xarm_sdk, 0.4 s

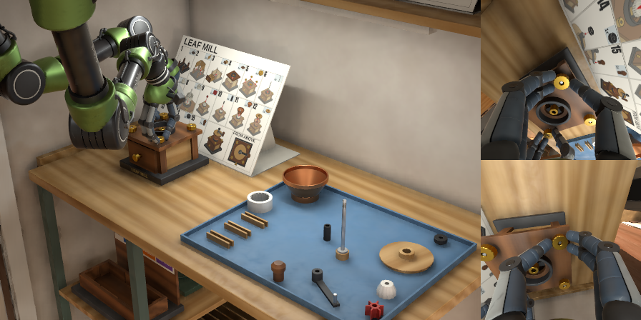R 497 66 124, -16 -1 -99, -99 -1 16, 21, tips 0 -22 146, 12 16 146, -12 16 147. L 606 177 123, -5 3 -100, 79 -61 -6, 21, tips 0 22 145, 12 -17 146, -12 -16 147. Base. Camera -571 -1283 880, 64 63 -44, 70 -72 -3
right.set_servo_cartesian([497.4, 65.9, 124.2, 171.0, -0.4, -89.3])
right.set_gripper_position(141)
right.move_thumb(0.0, -21.9, 145.6)
right.move_index(11.5, 16.3, 146.2)
right.move_middle(-11.5, 15.9, 146.6)
left.set_servo_cartesian([605.7, 176.7, 123.4, -176.8, 0.6, 52.2])
left.set_gripper_position(142)
left.move_thumb(0.0, 21.7, 145.3)
left.move_index(11.5, -16.5, 146.3)
left.move_middle(-11.5, -16.5, 146.8)
base.move(0.0, 0.0, 0.0)

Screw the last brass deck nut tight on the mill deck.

right.set_servo_cartesian([498.8, 65.5, 124.4, 171.7, 0.1, -84.3])
right.set_gripper_position(0)
right.move_thumb(0.0, -9.1, 141.5)
right.move_index(11.5, 7.5, 143.7)
right.move_middle(-11.5, 6.8, 143.7)
left.set_servo_cartesian([607.2, 175.0, 123.7, -177.8, 0.0, 57.2])
left.set_gripper_position(0)
left.move_thumb(0.0, 8.8, 141.2)
left.move_index(11.5, -6.9, 143.3)
left.move_middle(-11.5, -6.7, 143.3)
base.move(0.1, 0.0, 0.0)
